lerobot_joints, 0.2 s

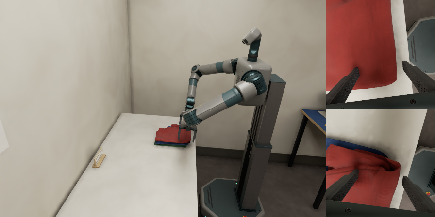R joints 70 42 -121 111 -130 50 -3, 454 -208 853, 6 11 -99, -100 0 -6, 113. L joints 62 15 -110 100 -129 66 7, 458 -20 851, 7 -10 -99, -100 0 -7, 112. Torso joints 931. Base. Camera 513 1566 1869, 8 -90 -42, -99 -10 3
{"right_j1.pos": 69.5, "right_j2.pos": 41.6, "right_j3.pos": -121.3, "right_j4.pos": 110.8, "right_j5.pos": -129.9, "right_j6.pos": 50.2, "right_j7.pos": -3.1, "right_grip.pos": 88, "left_j1.pos": 61.7, "left_j2.pos": 14.9, "left_j3.pos": -109.6, "left_j4.pos": 99.6, "left_j5.pos": -128.8, "left_j6.pos": 65.7, "left_j7.pos": 7.1, "left_grip.pos": 87, "t1.pos": 930.5, "forward.pos": 0.0, "left.pos": 0.0, "turn_left.pos": 0.0}

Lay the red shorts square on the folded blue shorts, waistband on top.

{"right_j1.pos": 69.3, "right_j2.pos": 41.4, "right_j3.pos": -121.3, "right_j4.pos": 110.3, "right_j5.pos": -129.9, "right_j6.pos": 50.0, "right_j7.pos": -3.2, "right_grip.pos": 88, "left_j1.pos": 61.5, "left_j2.pos": 14.9, "left_j3.pos": -109.6, "left_j4.pos": 99.2, "left_j5.pos": -128.8, "left_j6.pos": 65.4, "left_j7.pos": 6.9, "left_grip.pos": 88, "t1.pos": 930.5, "forward.pos": 0.0, "left.pos": -0.1, "turn_left.pos": 0.0}
